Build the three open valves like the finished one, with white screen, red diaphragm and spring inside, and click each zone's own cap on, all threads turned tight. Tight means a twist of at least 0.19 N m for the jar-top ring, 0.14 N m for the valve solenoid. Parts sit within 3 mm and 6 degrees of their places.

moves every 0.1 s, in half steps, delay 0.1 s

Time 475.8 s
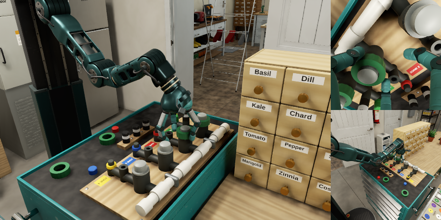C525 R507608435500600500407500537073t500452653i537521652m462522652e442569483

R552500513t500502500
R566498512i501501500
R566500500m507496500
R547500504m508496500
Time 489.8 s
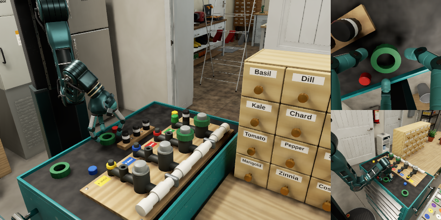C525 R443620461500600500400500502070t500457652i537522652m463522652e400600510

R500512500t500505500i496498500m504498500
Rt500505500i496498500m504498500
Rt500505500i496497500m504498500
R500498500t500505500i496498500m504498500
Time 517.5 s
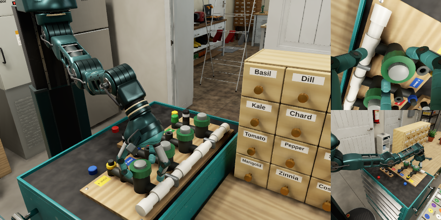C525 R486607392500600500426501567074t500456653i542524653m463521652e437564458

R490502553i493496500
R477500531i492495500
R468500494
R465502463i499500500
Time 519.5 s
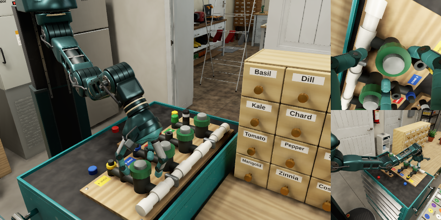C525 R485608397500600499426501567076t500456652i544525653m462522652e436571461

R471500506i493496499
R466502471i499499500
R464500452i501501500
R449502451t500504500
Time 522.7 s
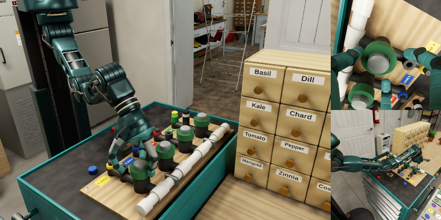C525 R478608396500600500425500566075t500450653i537522652m462522652e432575460

R495498468
R532496483t500502499
R556500496t500499500
R561500496
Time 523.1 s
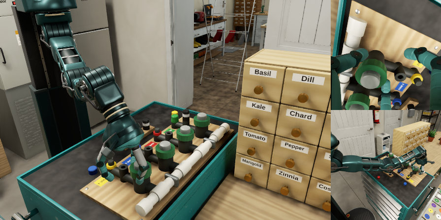C525 R475608389500600501426499567073t500457652i538522652m459524652e431567456

R550500490
R536500497m507496500
R524498509
R507500524m502499500
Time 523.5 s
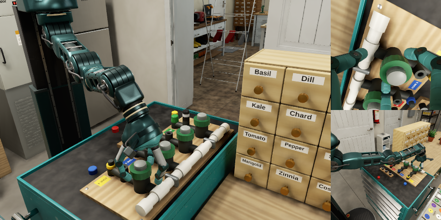C525 R486608389500600500426500567072t500456652i538522652m461523652e437555456

R493500535m499500500
R491502550
R495502561i496498500
R490502553i494496500
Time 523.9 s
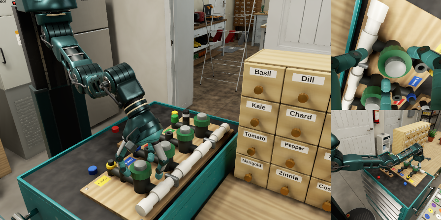C525 R485607395500600499426501567075t500456652i543525653m462522652e436568460

R477500531i492496499
R468500494
R467502461i499500500
R458500451t500501500i501501500
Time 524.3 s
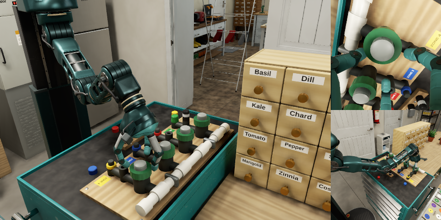C525 R481608402500600500426501567071t500455652i537521652m462522652e434578463

R445502456
R458500462t500507499
R484500465t500508499
R521498478
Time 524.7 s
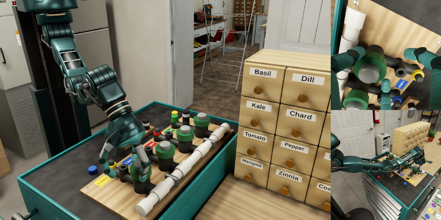C525 R473608392500600500426500567073t500454653i538522652m462522652e430573458

R550500493t500500501
R562500497t500499500
R555500490
R541500494t500499500m507496500
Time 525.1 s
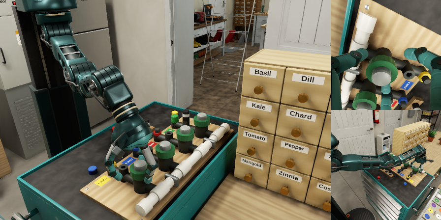C525 R480608390500600501425499567075t500457653i538522652m456525653e434562456

R529500506m507496499
R514500519m504498499
R495498531m501500500
R482500532m498501500
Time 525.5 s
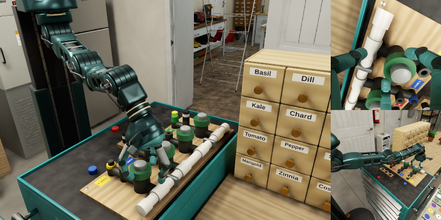C525 R487608390500600500426500567072t500456652i540523652m463521652e437557457

R473502517
R472500501i496497500
hold
Ri499500500
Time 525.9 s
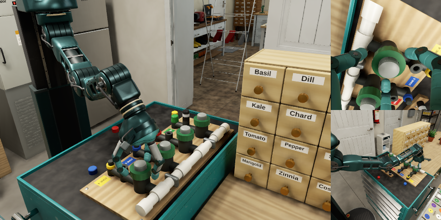C525 R482608394500600500426500567072t500456652i539522652m462522652e435569459

hold
hold
R500502500500468500500t500505500i496498500m504498500
R500502500500436500500
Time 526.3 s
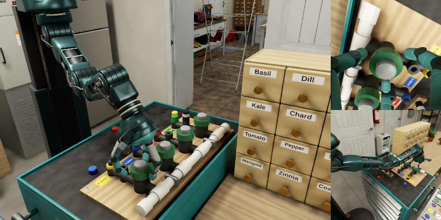C525 R481608394500600500426500567072t500456652i538522652m462522652e434569459

R499502498500424500500t500505500i496498500
R499502498500428500500t500505500i496498500m504498500
R500500500499454498500t500505500i496498500m504498500
Rt500505500i496498500m504498500
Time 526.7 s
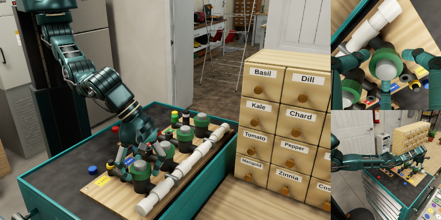C525 R481608394499600500403499523062t500461653i534520652m465520652e432560455

Rt500505500i496498500m504498500
Rt500500499i496498500m504498500
Rt500502500i499499500m501500500
R498500501501506502500t500510497i489494496m510494497
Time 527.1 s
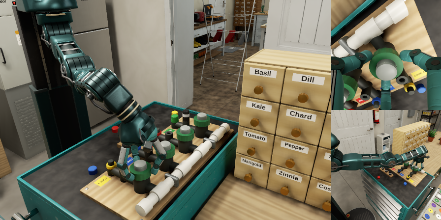C525 R481608393500600499401500516055t500464653i531518653m469518652e432558454

R500500500501534502500t500518494i480488492m520489492
R500500500500566500500t500523491i474485488m526485488
R500500500499582498500
R498500501500582500500
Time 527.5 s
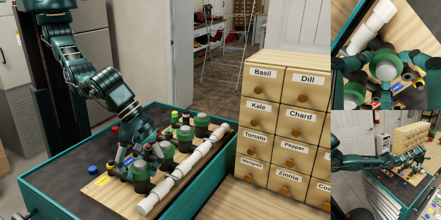C525 R481608393500600500411500545051t500467652i529517652m470517652e433564456

R498498501500556500500m524486489
hold
hold
hold
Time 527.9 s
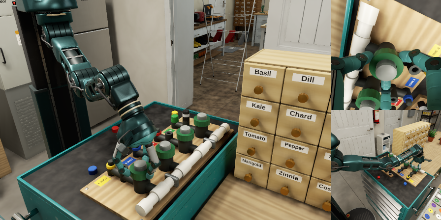C525 R481608393500600500428500569051t500467652i529517652m470517652e434569459

hold
R498498501500508500500t500515495i481489492m519489492
Rt500505498i493496498m507496498
Rt500499500i501500500m499500500
Rt500499500
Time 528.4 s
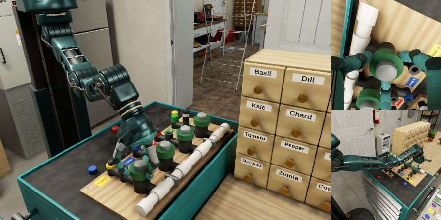C525 R481608393500600500429500570053t500467652i530517652m469518652e434569459

Rt500498500i501501500m499501500
R500498500t500498500i502501500m499501500
R500498500t500495500i505503500m495503500
Rt500495500
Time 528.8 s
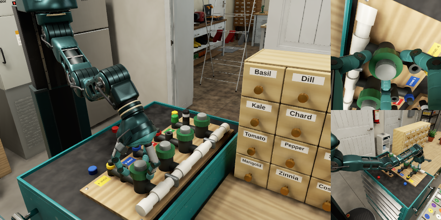C525 R481608393500600500430500571058t500463652i532518652m468519652e435569459

Rm497502500
hold
hold
R500492500e501492502
R500478500e501478502
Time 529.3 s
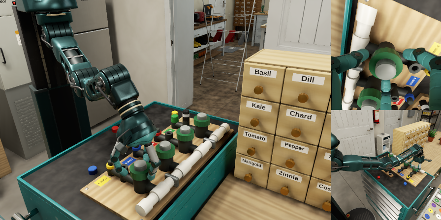C525 R481608393500600500430500571067t500459652i536521652m464521652e435569459

R500462500e500464500
R500452500e502456499
R500448500e502456499
R500456500e500460500
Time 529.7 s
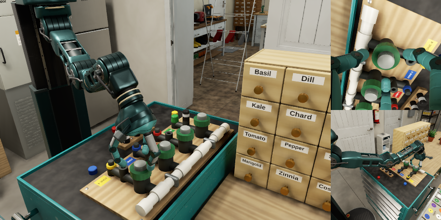C525 R481599393500600500430500571067t500459652i536521652m464521652e435563459

R500462500e501462502
R500462500e501462502
R500464500e501464502
R500464500e501464502
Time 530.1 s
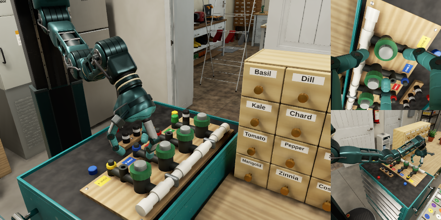C525 R481591393500600500430500571067t500459652i536521652m464521652e435554459

R500464500e501464502
R500464500e500464500
R500464500e501464502
R500468500e499466503
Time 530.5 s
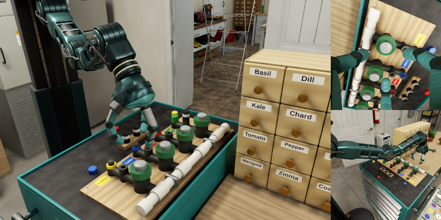C525 R481583393500600500430500571067t500459652i536521652m464521652e435546459

R500478500e499470503
hold
hold
hold
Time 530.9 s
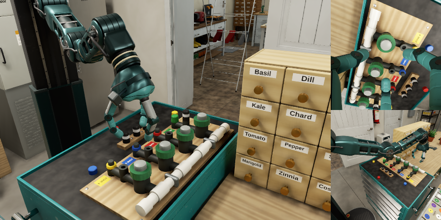C525 R481579394500600500430500571067t500459652i536521652m464521652e435540459

hold
hold
R497496523500486500500t500503500i497498500m503498500
R493496546500470500500t500509500i492495500m508496500
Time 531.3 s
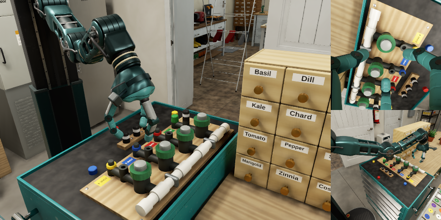C525 R481579394500600500429500571067t500459652i536521652m464521652e435540459

R490508567500464500500t500511500i490494500m510494500
R487518578500464500500t500501500i499499500m501500500
R486528584500464500500t500505499i492496498m508496498
R488530584501464502500t500502500i498499500m501499500
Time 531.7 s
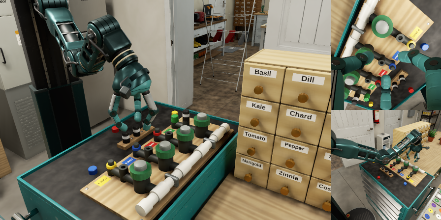C525 R479581408500600499413501550051t500466652i529517652m471517652e432554465

R487532583501464502500i497498501m503498501
R489534582503462501500i499499500m501500500
R489536582503462501500t500509497i488493496m512493496
R489536582503464501500t500501500i499499500m501499500
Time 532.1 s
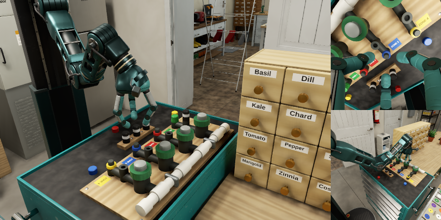C525 R476588426500600499403500525043t500470652i525515652m474515652e428568474

R486536581503464501500t500504499i494497498m506497498
R486538581500464500500t500497502i505503502m495503502
R488538580500464500500
R490538579503464501500
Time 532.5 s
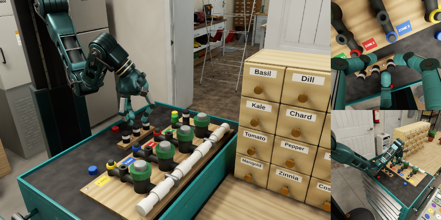C525 R473596444500600499400500498035t500473652i522512651m478513651e424578484

R489540577503464501500
R488542576501464502500
R491538566500464500500
R492534552502466499500
